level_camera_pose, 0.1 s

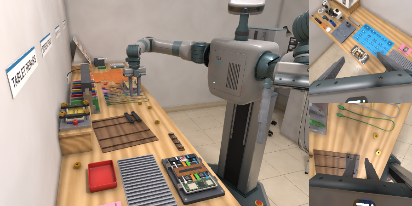R -115 486 1299, 0 100 1, 92 0 39, 34. L 294 257 394, -19 88 -44, -91 0 41, 128. Base. Camera 1361, 0 39 92, 100 -1 0
R471622575500600501592500539034 L573564349481588456409500541128 B500500500

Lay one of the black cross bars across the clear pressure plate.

R474626560500600500592500540034
